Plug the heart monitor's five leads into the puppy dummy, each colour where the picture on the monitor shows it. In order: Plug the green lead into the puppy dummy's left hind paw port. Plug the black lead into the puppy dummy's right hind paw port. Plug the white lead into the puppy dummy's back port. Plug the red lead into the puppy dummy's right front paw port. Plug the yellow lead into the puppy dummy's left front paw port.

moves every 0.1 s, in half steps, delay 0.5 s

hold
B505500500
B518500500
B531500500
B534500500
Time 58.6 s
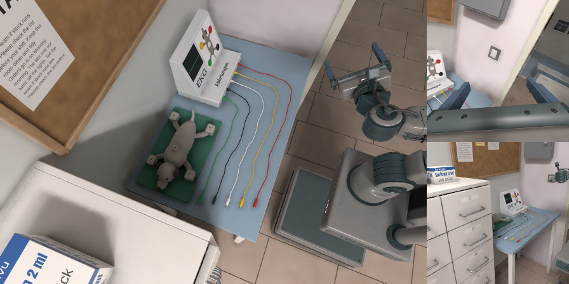C568 R590651371495516599590458511110e680633300

B524500500
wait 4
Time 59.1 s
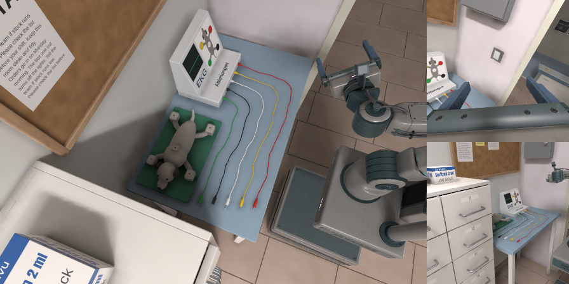C568 R583651374495516599590458511110e674633302

hold
hold
hold
R500502500498500501500
R498510499495502505500
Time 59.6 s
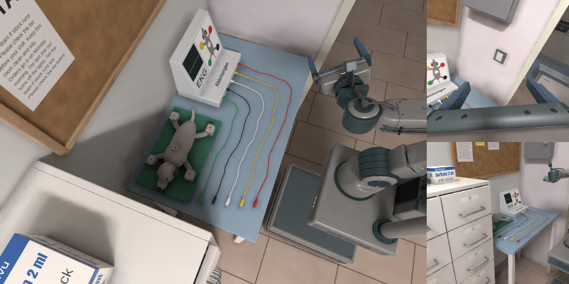C568 R579651375495516599590458511110e668633305

R494524500489504510500
R490538499484506514500
R488550499478510521500
R487562494470514525500
R484574490465518530500
R482584483462524535500
R482592474459532539500
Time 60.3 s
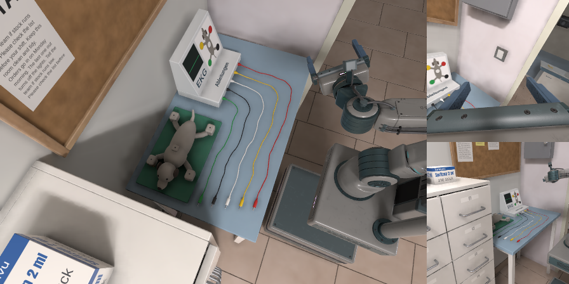C568 R579653375496520598591461511110e667632305

R480598466454540540500
R477602455452548541500
R476604444451556543500
R473602431450566540500
R471596422450576538500
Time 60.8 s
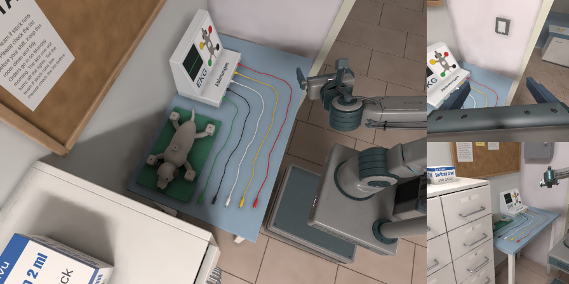C568 R575670373501544590599487505110e659629307

R466590412451584535500
R459584404453590529500
R455574399455596523500
R446564399456602517500
R440554399456604509500
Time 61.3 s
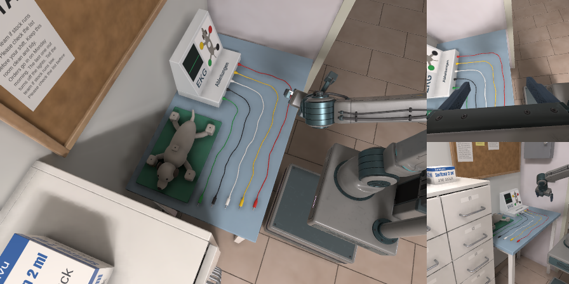C568 R569697360513579559590516459110e644626309

R433544403458606501500
R427536408460606495500e427512509
R423528417461604490500e431514504
R418520426463598484500
R415516438464594480500
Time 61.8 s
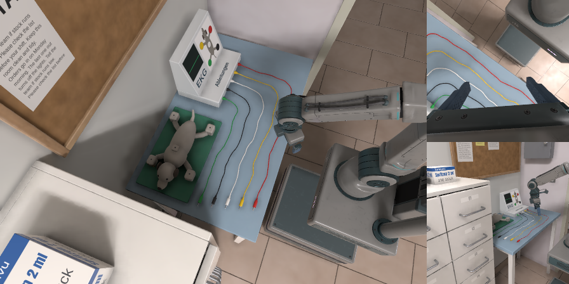C568 R558717336519598508525503403110e625625313

R416514449464590478500
R420510460467584477500
R423508469467576477500
R427508478469568477500e454520500
R436508485473560478500
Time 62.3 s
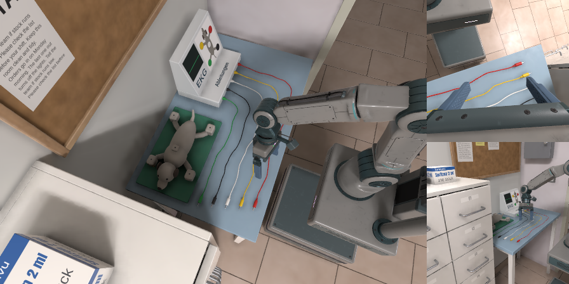C568 R538726313509591459437473427110e606629316

R443506489477552479500
R452504495479542484500
R461504500483534487500
R471504500486524490500
R484502500491516494500
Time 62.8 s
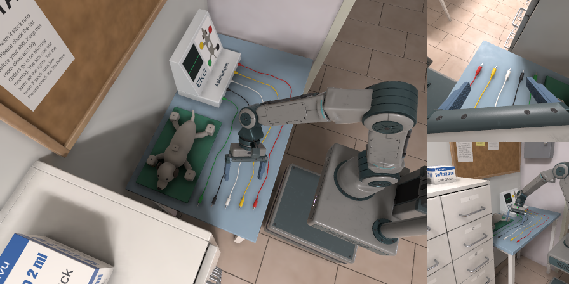C568 R518729303488575435402481496110e592634318

R492500500
R498500499498502499500
hold
hold
hold
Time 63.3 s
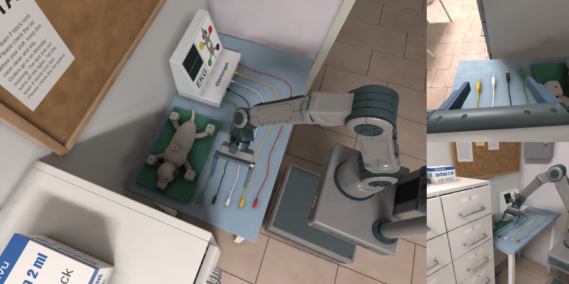C568 R506730301474565429405498532110e585638318

R491502495502500501462
R479508492504500499460
R466514489509500496460
R456520486512500495462
R446528486518500494500
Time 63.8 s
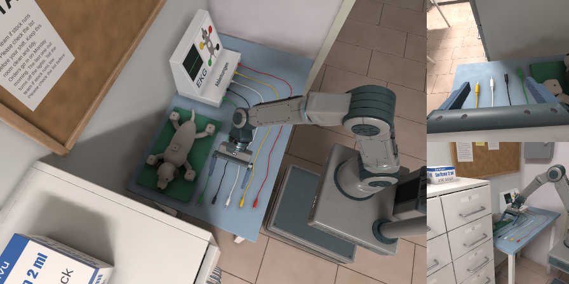C568 R505730301473564428407500536110e585638319

R440536484523502492500
R442540484525502490500e455532461
R450540487525500492500e458532458
R461534490522500494500
R471526492518502494500
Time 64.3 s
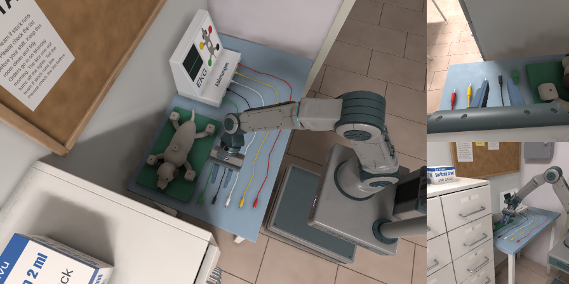C568 R497734298475570433407500536034e580640317

R481518495512502495500
R488512497507500498500
R496506501504500499500
hold
hold
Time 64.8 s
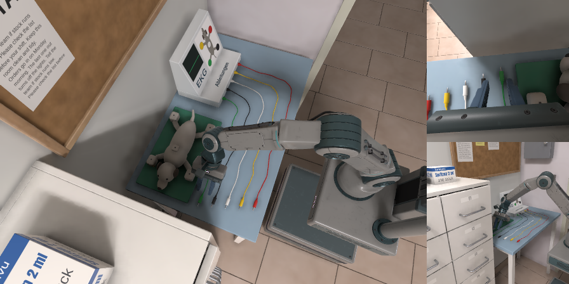C568 R484744295481585450407500536034e568649307

hold
R498512491500498500500
R496526484
R493536480498496499500
R493538480
R494536484499498502500
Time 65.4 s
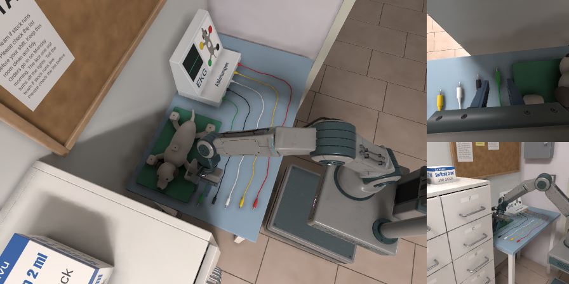C568 R482746294482587454407500537034e567651305

R497534487499498502500
R498524493
R498516499
hold
R502504501500500500466
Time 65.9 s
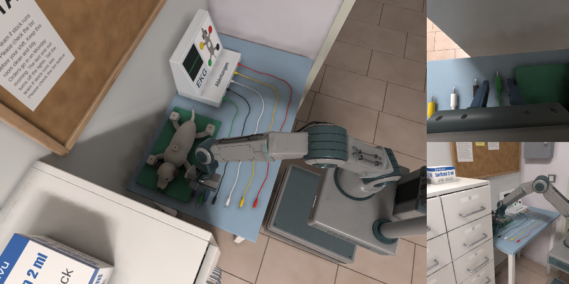C568 R481753290483586453406500534034e563654304

hold
hold
hold
hold
hold
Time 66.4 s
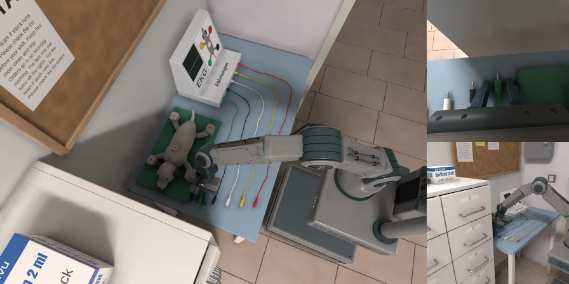C568 R480757289483586452406500534034e561657304

R501494504504498501500
R503482511506496502500
R506470522511492505500
R509464536518486509500
R512464549528480512500
R513464559534476513500
R515466568540472515500
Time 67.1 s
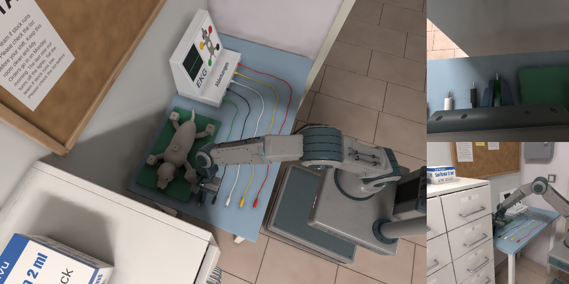C568 R481757289483587453406499533011e562655304

R514466570543470516500
R514468572543470516500
R514472572543470518500
R516474573543470518500
R516476571545470518500
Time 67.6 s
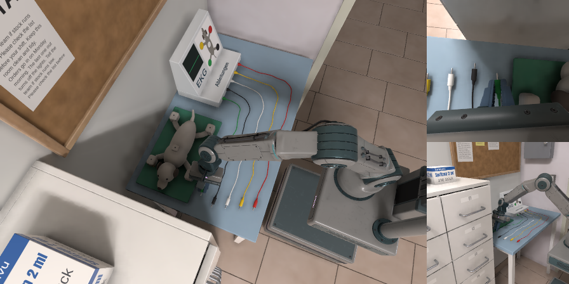C568 R483749299481592467403486518011e568650303

R514478570545470516500
R514480572543470516500
R514480572543470516500
R514482572543470518500
R510486571543468518500
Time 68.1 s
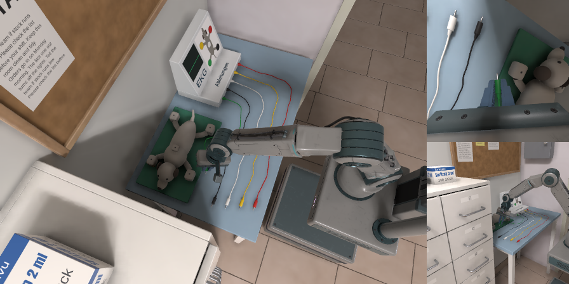C568 R487741318470595497406470484011e578642301

R510488571543470518500
R508490572543470518500
R507492568543470518500
R501498565541470517500
R496500555539472517500
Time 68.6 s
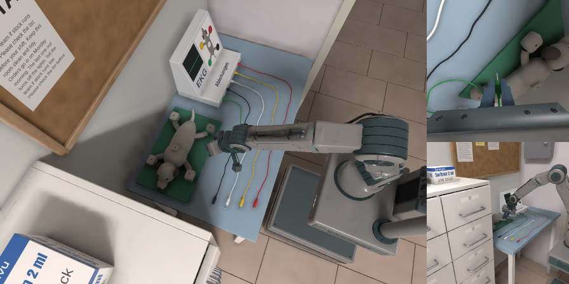C568 R490736337453585523420470447011e587637300

R491504541534478513500
R489506526526482511500
R488506515519488507500
R491506510511492505500
hold
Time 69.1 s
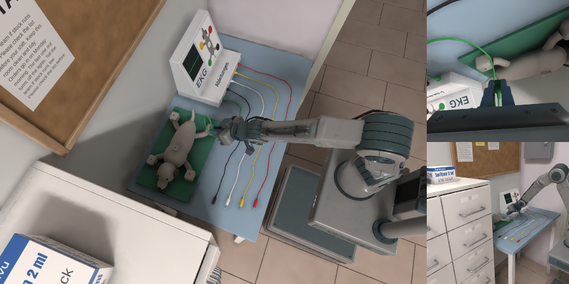C568 R492734355433565536443485419011e587637302

hold
hold
hold
hold
hold
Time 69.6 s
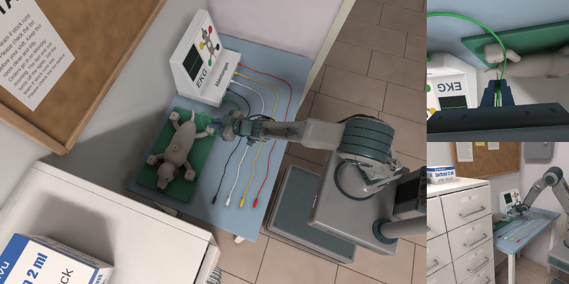C568 R489736362422550537457500410011e579641301

hold
R499506502
R501514504
R501520504502500501500
R500522500
R500518500
R500514500
R500510500
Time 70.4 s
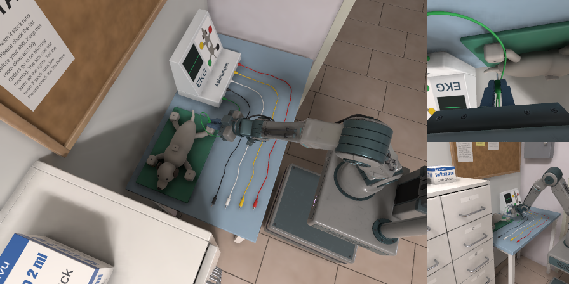C568 R489736362422550537457500410011e579642301

R500510500
R500512500
R500512500
hold
hold
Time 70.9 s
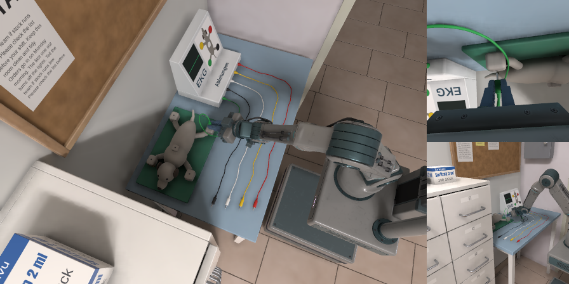C568 R489741362422549538457500410011e575645301

hold
R500512500
R500520500
R500526500
R500526500
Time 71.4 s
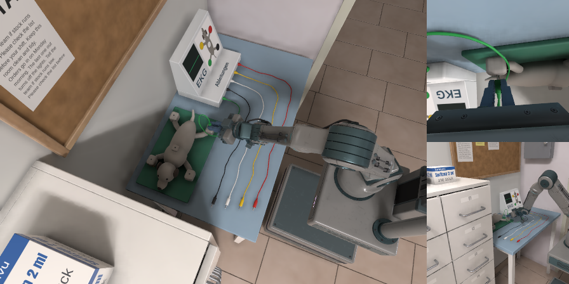C568 R489743362422549538457501410011e573646300

R500530500
R500526500
R500528500
R500526500
R500518500496500493500
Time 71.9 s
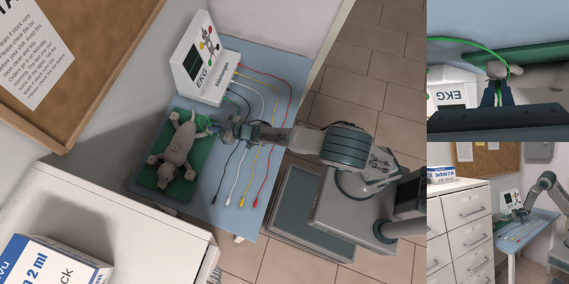C568 R489745362421547538457500410011e571648300

R500510500
R500504500
R500500500
R500498500
hold
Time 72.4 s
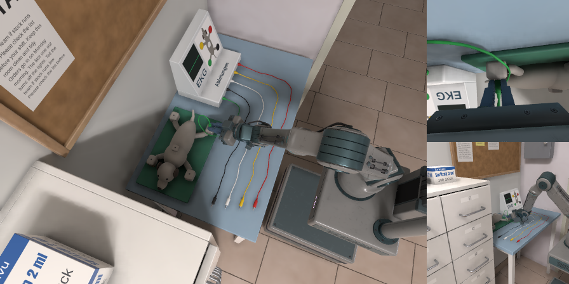C568 R489745362420546538457500410011e570649300

hold
R501498498500500500517
hold
hold
hold
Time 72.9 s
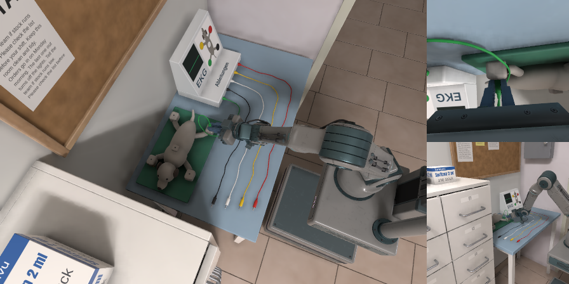C568 R489745362422550538457500410011e572647301

R502500501
R507498498
R514492493498502499500
R523486485492504498500
R528484479483508493506
R531484471474512489500
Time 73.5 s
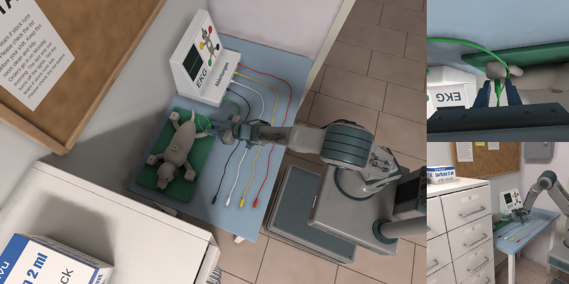C568 R489745362422550538457500410028e572647301

R531484461466516487500
R529486452460520485500
R526490449455522482500
R519492445454522479500
R513494443455524482500
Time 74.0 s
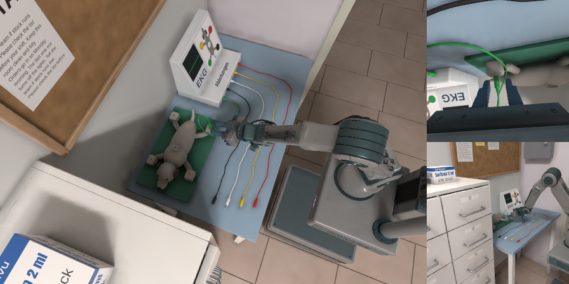C568 R494742359425555536453494412034e578642301

R510498440455524482500
R508500440455522482500
R503502441453522481500
R500504438453522481500
R498506437453522481500
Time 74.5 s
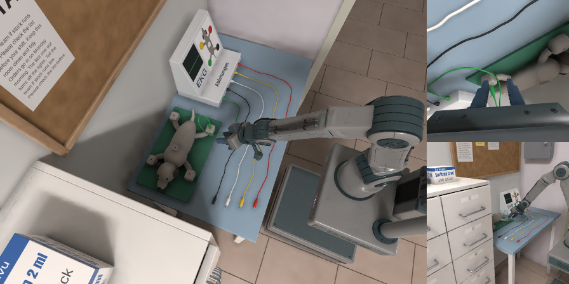C568 R501739346441577524436472429034e594633309

R495508441455522484500
R495510441455522484500
R493512440455522482500
R491512442453522481500
R490514444453522481500
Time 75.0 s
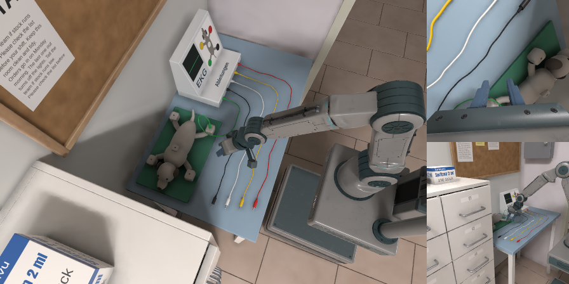C568 R502739330457590500418461458034e596632317

R490516444453522481500
R488516443455522484500
R486516444455524484500
R487518449455522482500
R487518455457522482500
